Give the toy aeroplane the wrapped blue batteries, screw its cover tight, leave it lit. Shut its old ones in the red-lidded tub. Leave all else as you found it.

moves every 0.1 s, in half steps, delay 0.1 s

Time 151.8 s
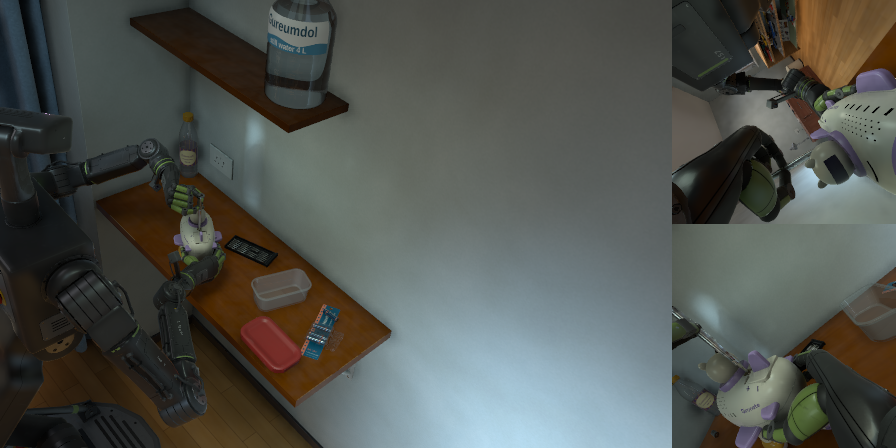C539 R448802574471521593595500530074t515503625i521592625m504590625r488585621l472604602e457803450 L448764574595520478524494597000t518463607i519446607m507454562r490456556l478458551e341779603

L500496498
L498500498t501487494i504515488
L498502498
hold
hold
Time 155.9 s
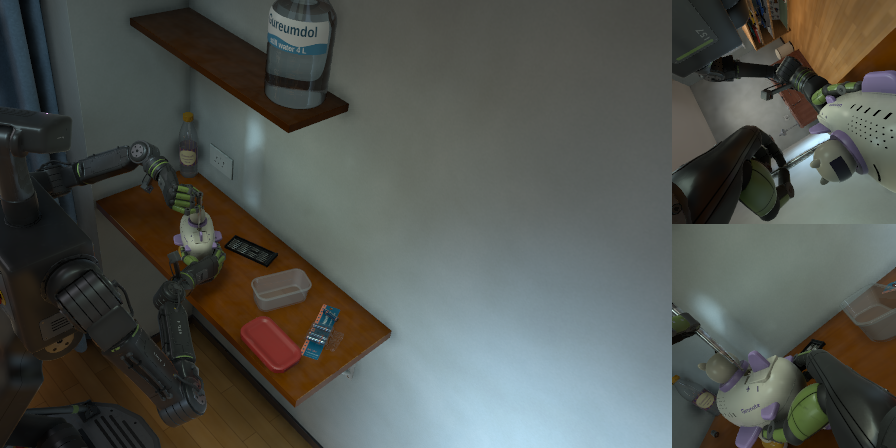C539 R448802574471521593595500530074t515503625i521592625m504590625r488585621l472604602e457803450 L448763575597521487515493599000t518461605i519445607m507455562r490456555l478458550e337779603

L499498496500526498500t504481490i506522480l501500500
L497502494t503482491i505521482
L497504496t503487494i505518485
Lt502490496i504516487
L500500498m500500501
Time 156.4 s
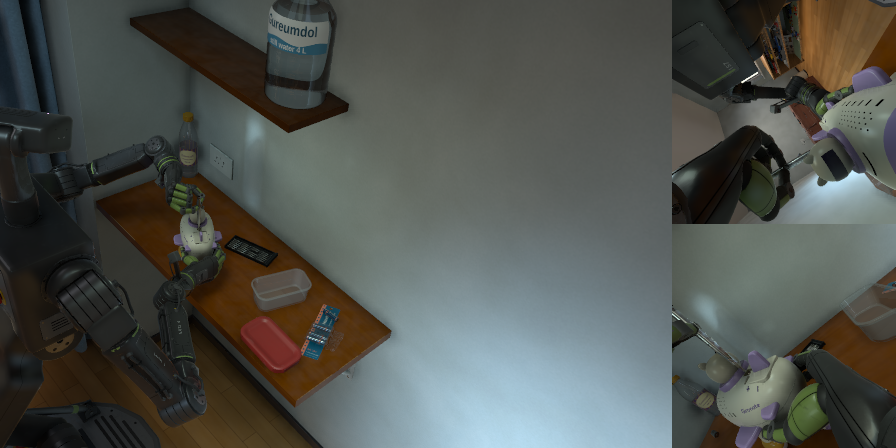C539 R448802574471521593595500530074t515503625i521592625m504590625r488585621l472604602e457803450 L448764574593520468533494594000t518462606i519445607m507455561r490456555l478457550e346779602

Rt505554487m500480497 Lr500500501l500501501
hold
hold
L500498498
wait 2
L500500498
hold
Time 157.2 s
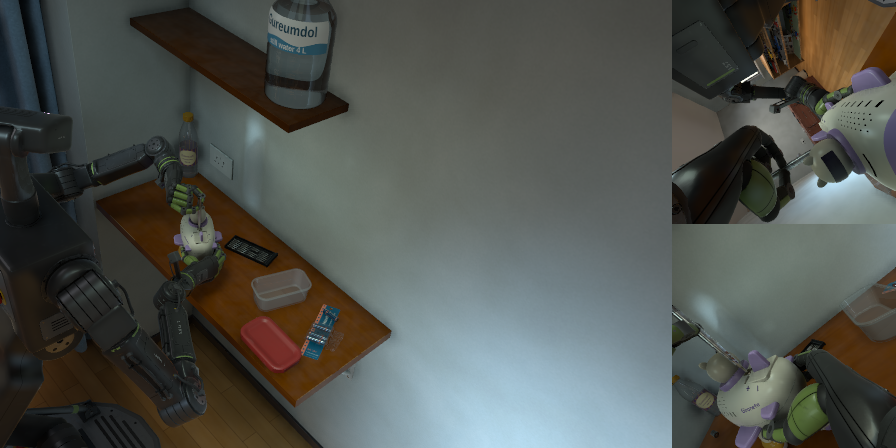C539 R448802574471521593595500530073t516503625i521592625m504590625r488585621l472604602e457803450 L448764574593520468533494594000t518463606i519446607m507455562r490456556l478458551e346779602

hold
hold
L500496498
hold
hold
hold
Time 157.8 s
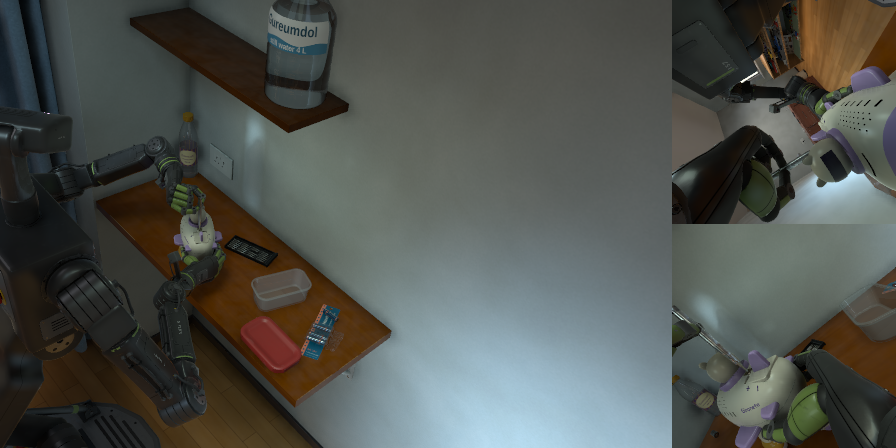C539 R448802574471521593595500530073t516503625i521592625m504590625r488585621l472604602e457803450 L449765574593520469533494594000t518463606i519446607m507455562r490456556l478458551e346780602

L500500498
hold
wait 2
L498496500
L496494501
Rt503554487i500463496 L498496500
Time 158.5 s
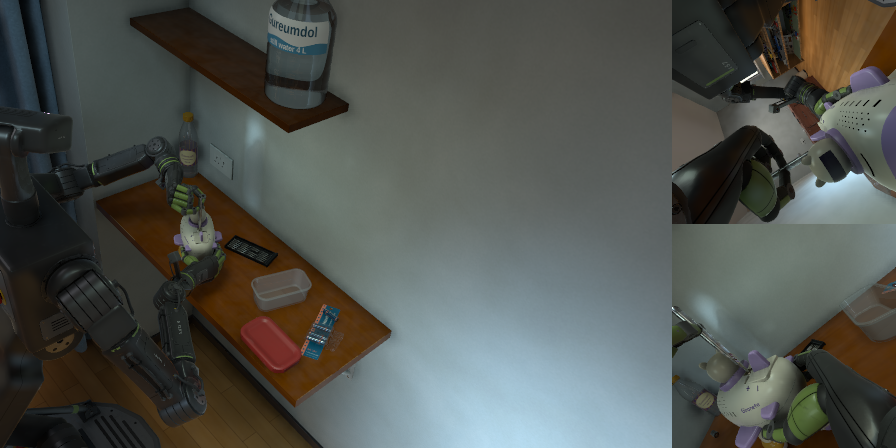C539 R448802574471521593595500530073t516503625i521592625m503590625r488585621l472604602e457803450 L449765574593520468533494594000t518463606i519446607m507455562r490456556l478458551e346780602

L498500498
hold
hold
hold
L499508496
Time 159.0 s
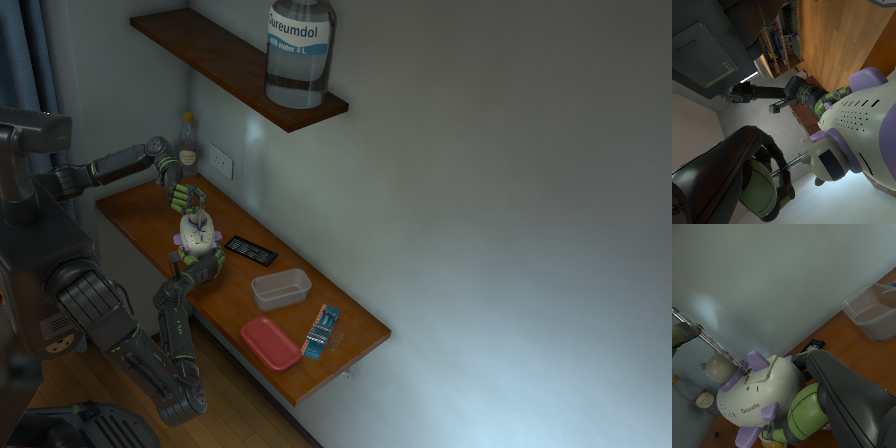C539 R448802574471521593595500530073t515503625i521592626m504590625r488585621l472604602e457803450 L448765574593520469533494594000t518463606i519446607m507455562r490456556l478458551e346780602

L499514496502494500500
L501512496502466502500
L504510497503438504500t504484492i505517485e428506503
L502508498500436502500t504481489i505520482e430492508
L500506498500446500500t505478487i506522480e449480512
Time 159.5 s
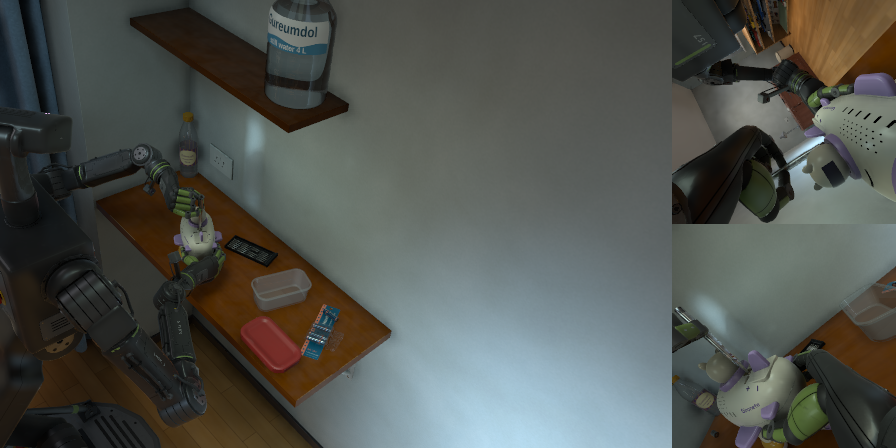C539 R448802574471521593595500530073t515503625i521593626m504590625r488585621l472604602e457803450 L449766575598521497504492600000t517463606i519446607m507455562r490456556l478458551e338781602

L502506500500454500500t505475485i506524477
L502506498500456500500t506472481i508526473
L499506496500456500500i508526472
L499504494500458500500i508527472
L501504496500456502500t506474482
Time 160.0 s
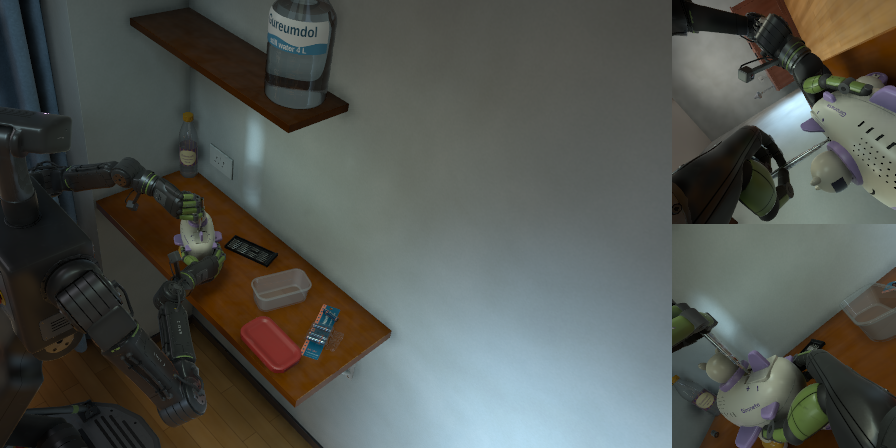C539 R448802574471521593595500530073t515503625i521593626m504590625r488585621l472604602e457803450 L449765576591520537464493593000t517461605i519445607m507455562r490456556l478458551e332780603

L502506498500450502500
L502504500502438502500
L502504500502428500500
L500504498500420500500
L498502498500416502500e617522416
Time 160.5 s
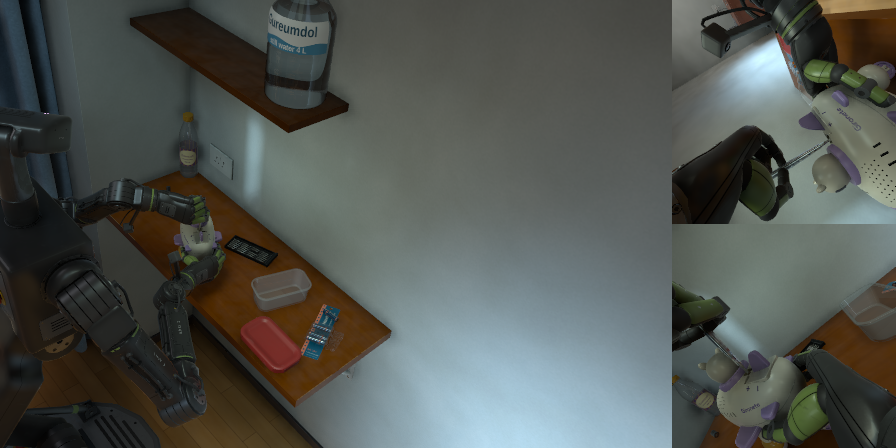C539 R448802574471521593595500530073t515503625i521593626m504590625r488585621l472604602e457803450 L449765578559519578421493561000t517461605i519445607m507455562r490456556l478458551e350797587

L498502498500414502500
L496498499502422500500
L495484497502452500500
L494474499502488500500
L494480501500536498500t505476484i507526473e467500537
